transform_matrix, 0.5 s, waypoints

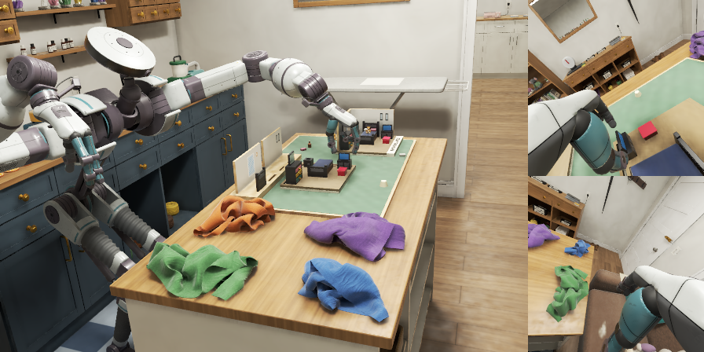R 524 -605 300, 1 1 -100, 93 -36 1, 119, tips 21 -14 152, 30 130 154, 6 130 155. L 867 303 102, 2 -3 -100, -100 -8 -1, 34, tips 22 -20 153, 21 -95 155, 9 -54 93. Base. Camera 1431 -1428 670, -43 83 -34, 90 44 -7
right matrix: 0.358 0.934 0.009 0.524 0.934 -0.358 0.006 -0.605 0.009 0.007 -1.000 0.300; gripper: 0.119; thumb: 0.021 -0.014 0.152; index: 0.030 0.130 0.154; middle: 0.006 0.130 0.155
left matrix: 0.075 -0.997 0.016 0.867 -0.997 -0.075 -0.026 0.303 0.027 -0.014 -1.000 0.102; gripper: 0.034; thumb: 0.022 -0.020 0.153; index: 0.021 -0.095 0.155; middle: 0.009 -0.054 0.093
base: 0.000 0.000 0.000

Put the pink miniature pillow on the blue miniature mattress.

right matrix: 0.355 0.935 0.011 0.524 0.935 -0.355 0.008 -0.605 0.011 0.007 -1.000 0.300
left matrix: 0.075 -0.997 0.016 0.867 -0.997 -0.075 -0.025 0.303 0.026 -0.014 -1.000 0.113; thumb: 0.021 -0.020 0.153
base: 0.000 -0.001 0.000
